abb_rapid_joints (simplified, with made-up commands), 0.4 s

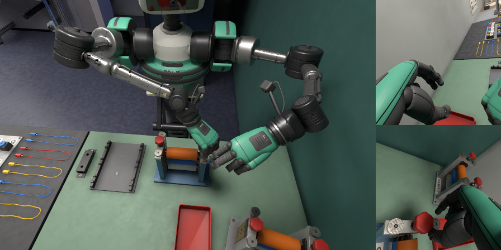R joints 119 11 -113 101 94 -37 34, 404 150 259, 0 -1 -100, 52 85 -1, 16, tips 14 25 125, 16 68 126, 6 43 74, -10 40 66, -21 39 60. L joints 109 60 -95 85 139 -60 -31, 524 180 404, -5 -41 -91, -59 75 -30, 38, tips 15 -20 125, 24 -73 125, 6 -74 125, -10 -40 66, -22 -39 60. Torso joints 365. Base. Camera 775 98 849, -62 -3 -78, -6 100 1
T_ROB_R: MoveAbsJ [119.3,10.6,-112.6,100.6,93.9,-37.4,34.4], v10, fine, tool0;
T_ROB_R: g_MoveTo 16.3;
T_ROB_R: Set_thumb [13.9,24.6,124.6];
T_ROB_R: Set_index [15.5,68.4,125.7];
T_ROB_R: Set_middle [6.5,43.5,74.1];
T_ROB_R: Set_ring [-9.8,40.2,66.0];
T_ROB_R: Set_little [-21.4,38.9,59.9];
T_ROB_L: MoveAbsJ [109.5,59.7,-95.3,85.0,138.9,-59.9,-30.5], v10, fine, tool0;
T_ROB_L: g_MoveTo 38.2;
T_ROB_L: Set_thumb [15.4,-20.0,124.5];
T_ROB_L: Set_index [23.6,-72.8,125.3];
T_ROB_L: Set_middle [6.3,-73.5,124.8];
T_ROB_L: Set_ring [-9.8,-40.3,65.7];
T_ROB_L: Set_little [-21.5,-39.4,59.6];
Set_torso [365.4];
Set_base [0.0,0.0,0.0];

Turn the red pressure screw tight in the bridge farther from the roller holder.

T_ROB_R: MoveAbsJ [123.8,12.1,-113.6,110.5,88.3,-36.2,45.6], v150, fine, tool0;
T_ROB_R: g_MoveTo 14.8;
T_ROB_R: Set_thumb [16.5,26.7,123.9];
T_ROB_R: Set_index [15.5,68.3,125.8];
T_ROB_R: Set_middle [6.6,43.7,74.2];
T_ROB_R: Set_ring [-9.8,40.2,66.2];
T_ROB_R: Set_little [-21.0,38.8,59.9];
T_ROB_L: MoveAbsJ [109.5,59.5,-95.3,84.8,138.9,-59.9,-30.5], v10, fine, tool0;
T_ROB_L: g_MoveTo 38.4;
T_ROB_L: Set_thumb [15.5,-20.0,124.5];
T_ROB_L: Set_index [23.6,-73.4,125.4];
T_ROB_L: Set_ring [-9.8,-40.4,65.8];
T_ROB_L: Set_little [-21.4,-39.2,59.6];
Set_base [0.2,-0.2,0.0];
